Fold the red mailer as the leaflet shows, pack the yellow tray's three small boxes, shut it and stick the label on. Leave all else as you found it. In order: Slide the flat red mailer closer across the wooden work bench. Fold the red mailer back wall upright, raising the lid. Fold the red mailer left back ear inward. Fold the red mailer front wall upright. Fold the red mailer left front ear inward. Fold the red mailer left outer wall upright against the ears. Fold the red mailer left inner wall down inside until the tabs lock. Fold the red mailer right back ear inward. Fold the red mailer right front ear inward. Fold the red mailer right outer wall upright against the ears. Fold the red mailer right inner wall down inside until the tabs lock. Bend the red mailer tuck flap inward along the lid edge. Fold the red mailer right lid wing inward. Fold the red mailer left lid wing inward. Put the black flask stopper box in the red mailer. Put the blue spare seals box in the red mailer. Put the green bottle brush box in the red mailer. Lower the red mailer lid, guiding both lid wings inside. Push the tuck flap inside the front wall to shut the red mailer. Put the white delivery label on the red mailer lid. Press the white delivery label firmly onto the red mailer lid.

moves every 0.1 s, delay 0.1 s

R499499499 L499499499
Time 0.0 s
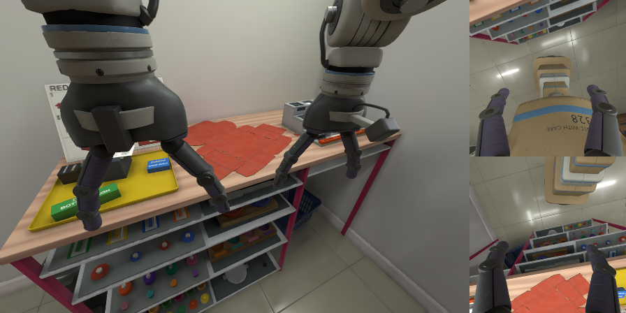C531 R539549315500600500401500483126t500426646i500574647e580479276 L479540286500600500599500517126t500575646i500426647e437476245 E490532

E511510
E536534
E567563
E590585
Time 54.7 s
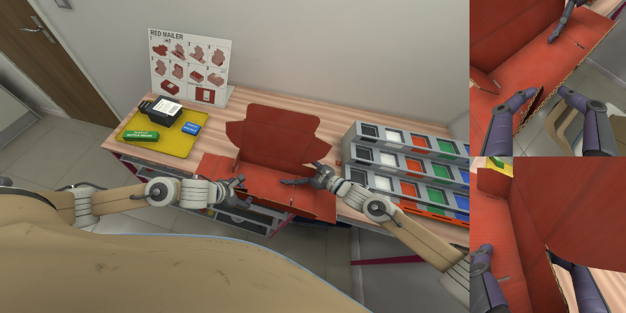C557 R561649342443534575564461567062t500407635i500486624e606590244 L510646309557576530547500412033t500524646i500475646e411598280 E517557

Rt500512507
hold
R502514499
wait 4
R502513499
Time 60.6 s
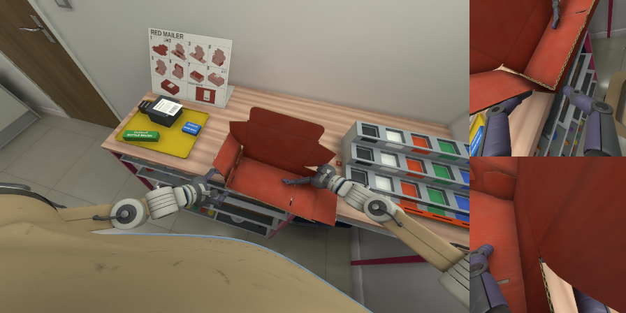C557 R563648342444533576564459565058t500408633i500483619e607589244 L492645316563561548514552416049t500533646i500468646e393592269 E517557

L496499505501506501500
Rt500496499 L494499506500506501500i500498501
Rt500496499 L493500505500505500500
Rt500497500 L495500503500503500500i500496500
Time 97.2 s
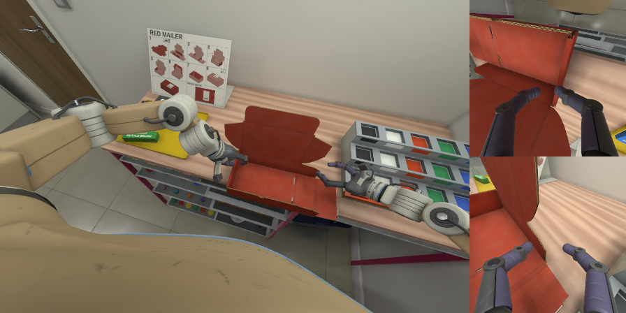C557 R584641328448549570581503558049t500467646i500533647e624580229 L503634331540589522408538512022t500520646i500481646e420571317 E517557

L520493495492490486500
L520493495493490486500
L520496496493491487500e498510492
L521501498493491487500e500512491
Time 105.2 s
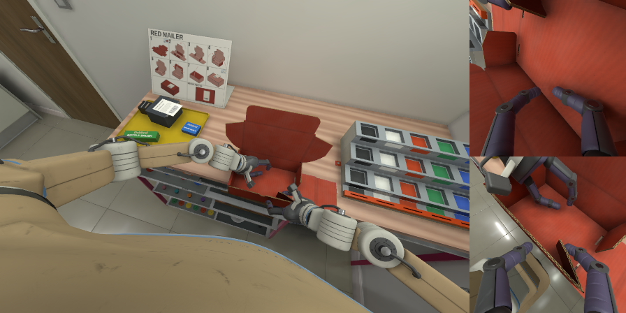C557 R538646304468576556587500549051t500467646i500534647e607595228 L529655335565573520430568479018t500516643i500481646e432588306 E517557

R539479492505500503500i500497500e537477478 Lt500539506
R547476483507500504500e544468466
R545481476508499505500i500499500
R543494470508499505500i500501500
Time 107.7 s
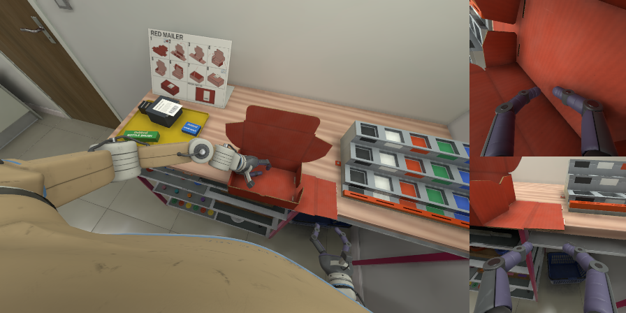C557 R582663282519534592598500480050t500467646i500533647e589598188 L529655335565573520430568479019t500516644i500481646e432588306 E517557

R506497524
R506494524
R505488517499499500500
R503483508499498500500
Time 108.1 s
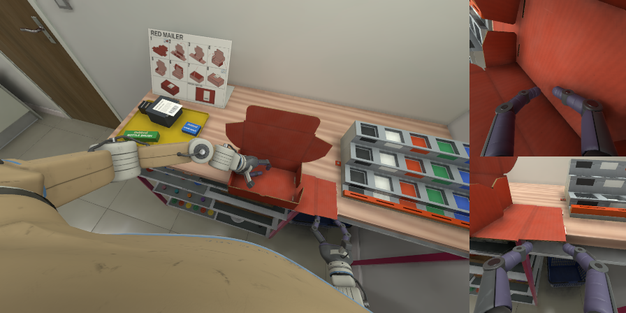C557 R584663289519534592598500480050t500467646i500533647e590600192 L529655335565573520430568479018t500516644i500481646e432588306 E517557

R503479506499494501500 Lt500538505
R504480507499488501500
R505481510498484500500
R505482512497482500500
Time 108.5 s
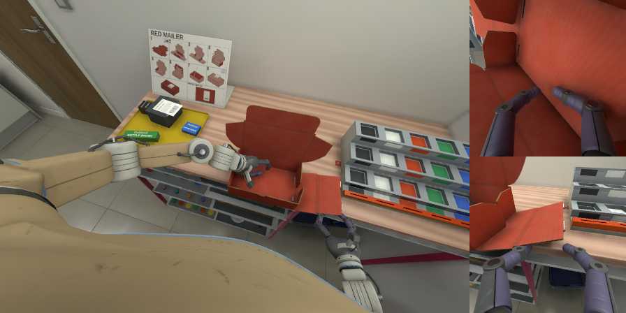C557 R585655293510536593599500489050t500466646i500533647e600595192 L529655335565573520430568479018t500516644i500481646e432588306 E517557

R502482513497481500500
R499480514497481500500
R494477516496481500500e535474519
R489474518495482500500e531476521
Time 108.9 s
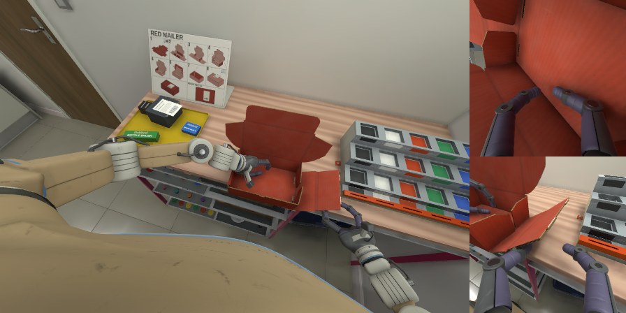C557 R585648298486540591599499516050t500466646i500533647e616586196 L529655335565573520430568479018t500516644i500481646e432588306 E517557

R484473519495485500500e523481521
R478475518495489499500 Lt500539505
R474478518496492499500t500500499
R472483516496495499500
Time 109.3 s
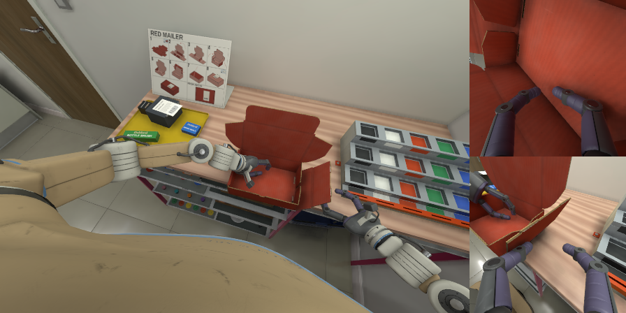C557 R578638304468546583593500536049t500467646i500533647e625578204 L529655335565574520429568479018t500516644i500481646e431588306 E517557

R472487516496499499500
R472491515494504498500
R474495514493509498500
R478499512492513498500t500498501
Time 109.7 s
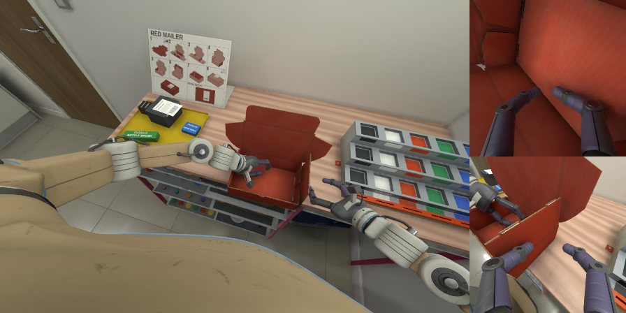C557 R567633311468552579593500537048t500468645i500533647e623583211 L529655335565574520429568479018t500516644i500481646e431588306 E517557

R482503510491515498500
R484507508491516498500t500495502
R486510508491517498500t500493502e461527516
R488511507491518498500t500493502e461523520
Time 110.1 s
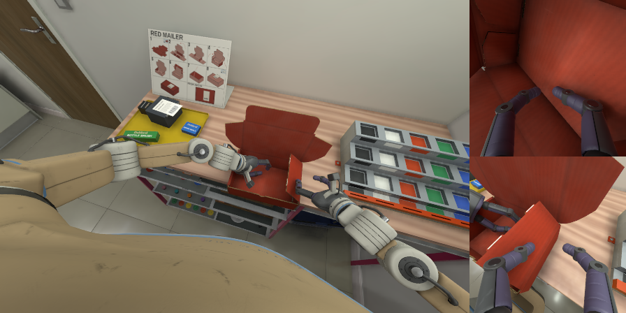C557 R560634315485562577598501518046t500470645i500533647e611593217 L529655335565574520429568479018t500516644i500481646e431588306 E517557

R491510505492514499500t500493502
R495506502495507499500t500494501
hold
Rt500497500
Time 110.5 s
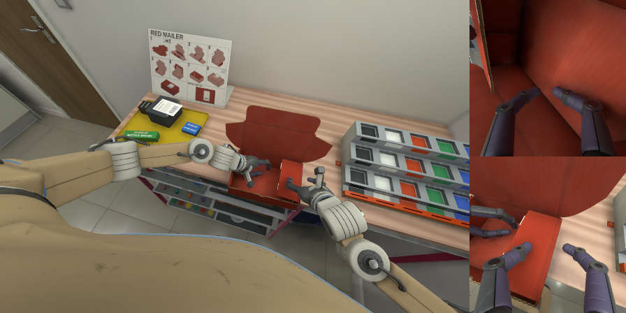C557 R557637316499569572600501500051t500465647i500533647e600600223 L529655335565573520430568479018t500516644i500481646e432588306 E517557

hold
Rt500499500
R500505501499503500500t500510500i500495500
R499513503496507500500t500511500
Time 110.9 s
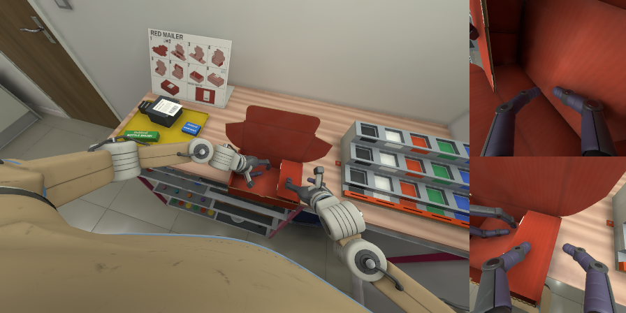C557 R557637316500569572600500500053t500463647i500533647e599600224 L529655335565573520430568479018t500516644i500481646e432588306 E517557

R499519505495509500500t500506499i500495500
R499519507495508500500t500502499i500498500
R501517506497505500500t500508497i500488497
R503516507t500518495i500476492
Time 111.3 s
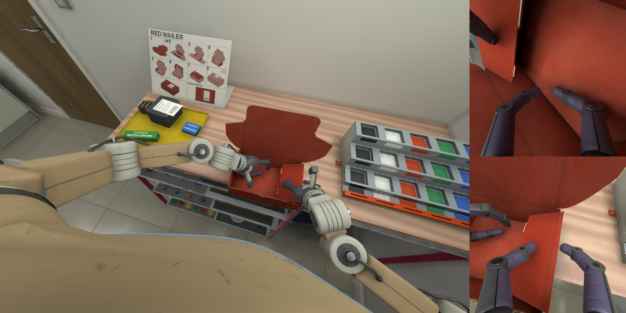C557 R557643318507573568599501490040t500471646i500528647e594602227 L529655335565573520430568479018t500516644i500481646e432588306 E517557

R504515507t500520494i500474490 Lt500540505
R504514508t500511497i500485495
R502515508t500504500i500492499
R501515508t500497502i500498502
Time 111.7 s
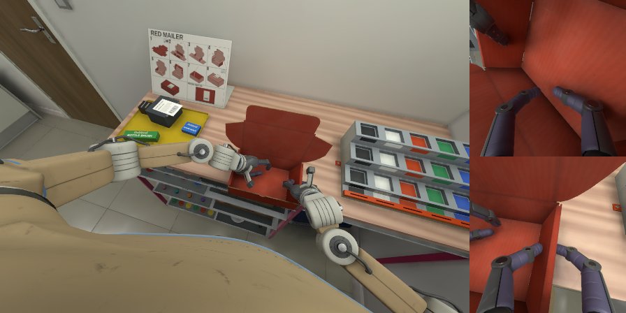C557 R558650321508574567599501487015t500485642i500516642e590603227 L529655335565573521430568479019t500516644i500481646e432588306 E517557

R501513507t500497502i500500502
R502507504t500497501i500501501
Ri500501501
Rt500499500i500502500
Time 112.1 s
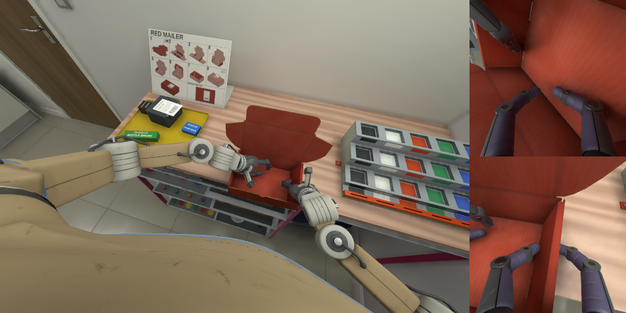C557 R559654323508574567599501487023t500479645i500519645e588603227 L529655335565573520430568479018t500516644i500481646e432588306 E517557

Ri500503501
Rt500507498i500492497
R502499500t500518493i500476489
Rt500523490i500468484
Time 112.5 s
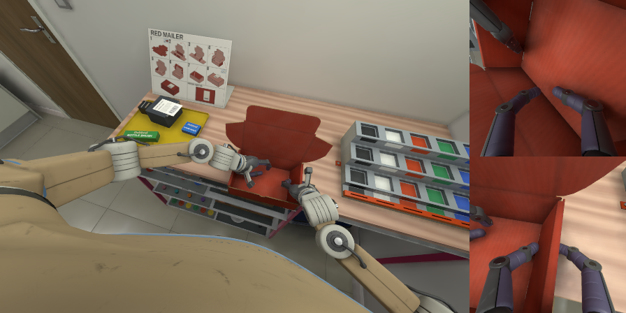C557 R559654323508574567599501487026t500478645i500520646e588603227 L529655335565573520430568479018t500516644i500481646e432588306 E517557

R503498500t500525489i500469484
R503498499t500525489
R504497499t500526489i500469484
Rt500524489i500468483
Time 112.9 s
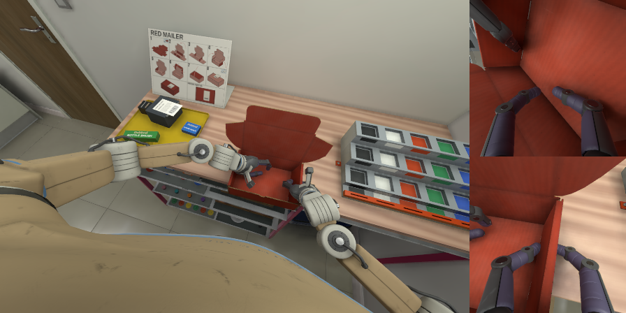C557 R560654322508574567599501488014t500483644i500514644e589603227 L529655335565573520430568479018t500516644i500481646e432588306 E517557

R501495499t500520490i500468481
R501495499t500520490i500468480
R500494499t500522489i500467479
R500494499t500524487i500466477
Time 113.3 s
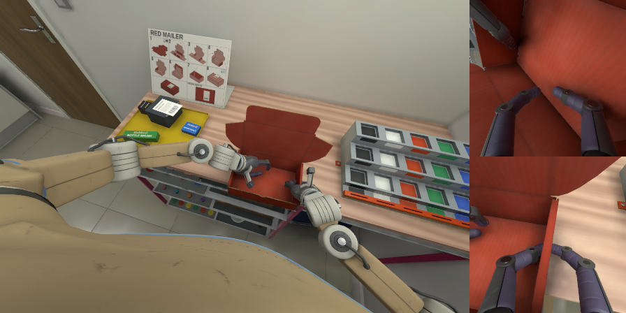C557 R561654322508574566599500487003t500489643i500509643e589603226 L529655335565573520430568479018t500516644i500481646e432588306 E517557

R500493500t500525486i500465476
R500493500t500526485i500463474
R500492500
Lt500541505
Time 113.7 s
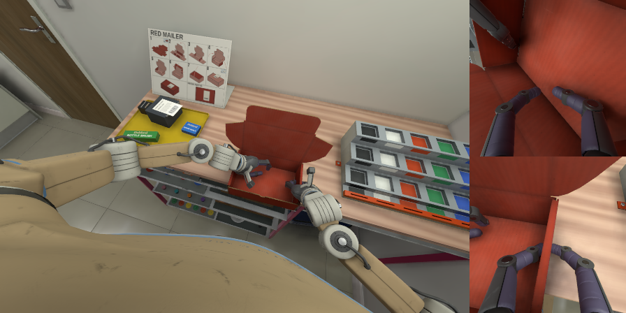C557 R561654322508575566599500487003t500490644i500509644e589603226 L529655335565573520430568479018t500516644i500481646e432588306 E517557

R500492500501500500500
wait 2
R500495500
R500499500
R501501500e502499501
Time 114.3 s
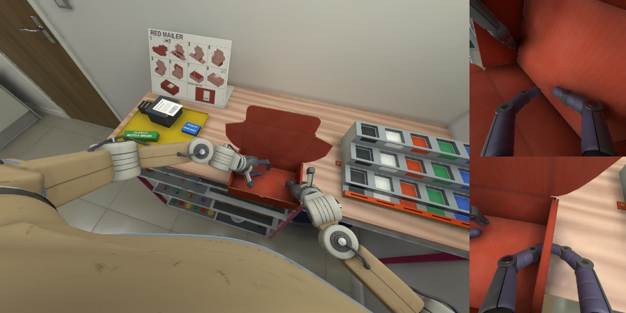C557 R561654322508575566599500488003t500490644i500509645e589603226 L529655335565573520430568479018t500516644i500481646e432588306 E517557

R501503500t500524486i500466476e502499501
R501504500t500518490i500473483
Rt500516492i500476486
Rt500519490i500472483
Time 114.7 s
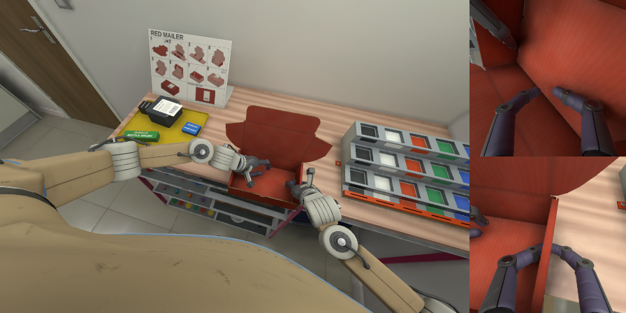C557 R561654322508574567599501487003t500490644i500509644e590603227 L529655335565573520430568479018t500516644i500481646e432588306 E517557

Rt500522488i500468479
R500500501500500500500t500525486i500464475
hold
hold
R501500500t500524486
R500500500
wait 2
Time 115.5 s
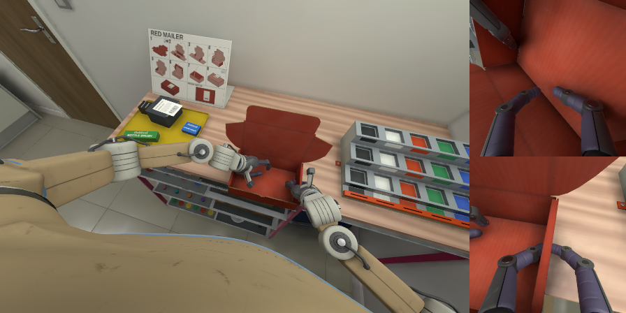C557 R561654322508574567599501487002t500490644i500509644e590603226 L529655335565573520430568479018t500516644i500481646e432588306 E517557

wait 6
Rt500514493i500478488
R501502500t500501499i500498499
R501503500499500500500t500498500i500502500
Rt500496500i500503500
Rt500491501i500510501
Rt500485501i500515501
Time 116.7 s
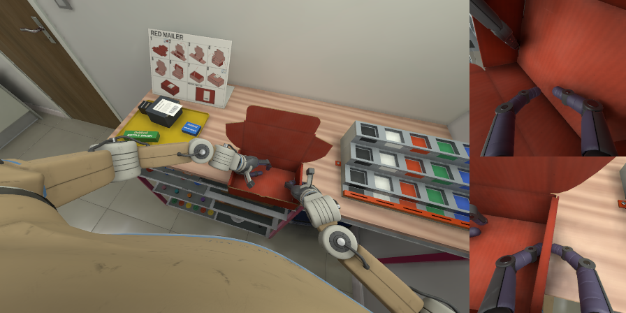C557 R561655322508574566599500487008t500487644i500512645e589603227 L529655335565573520430568479018t500516644i500481646e432588306 E517557

Ri500512501
Rt500493501i500508501
R500499500t500499501i500503501
hold
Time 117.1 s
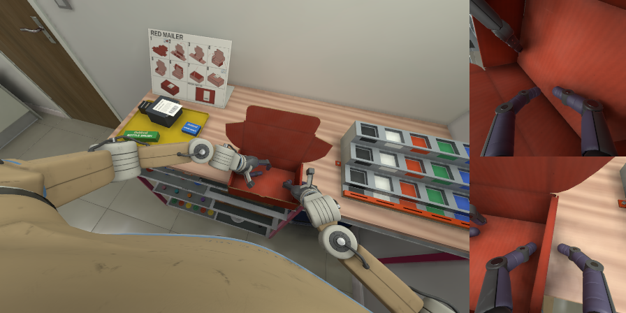C557 R561655322508574566599500487035t500473645i500525646e589603226 L529655335565573520430568479018t500516644i500481646e432588306 E517557

hold
R500499500
R500498500
R500496500
R499495501
R499494501
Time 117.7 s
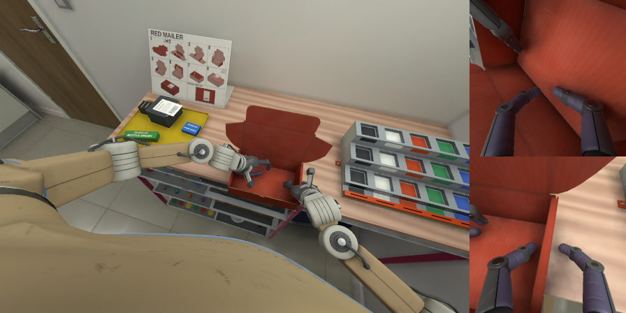C557 R561655322508574566599500487035t500474646i500526647e590603226 L529655335565573520430568479018t500516644i500481646e432588306 E517557

R499495500
R500497500
hold
hold
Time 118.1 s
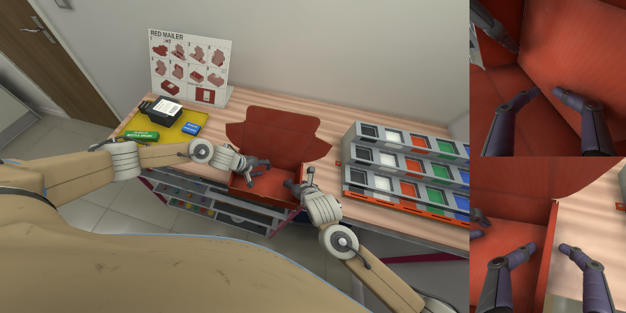C557 R560653322508574566599500487035t500474646i500526647e590603227 L529655335565573520430568479018t500516644i500481646e432588306 E517557

hold
R502481496500496500500t500497500i500503500
R504463493500493500500
R506459490500492500500
R509464490500492500500e507499482
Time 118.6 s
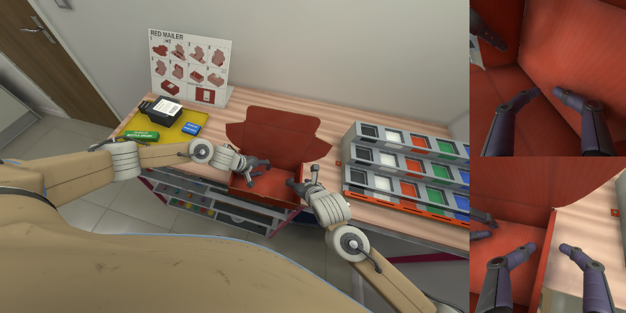C557 R561645321505574567600500492039t500472646i500528647e593602224 L529655335565573520430568479018t500516644i500481646e432588306 E517557

R512480491e502500482
R513497493
R508508496
R503511498
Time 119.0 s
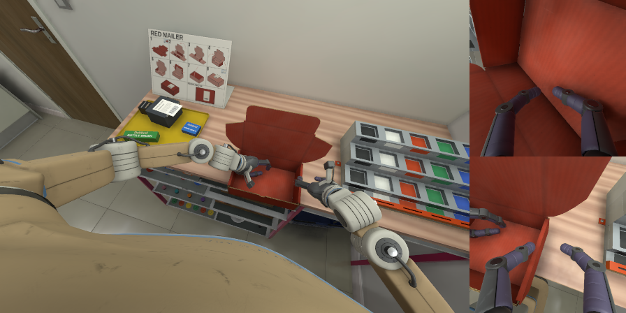C557 R565637317500574567600500499041t500471646i500529647e594602218 L529655335565573520430568479018t500516644i500481646e432588306 E517557

R500511500
R500511500
R501510500499500499500
Rt500497501
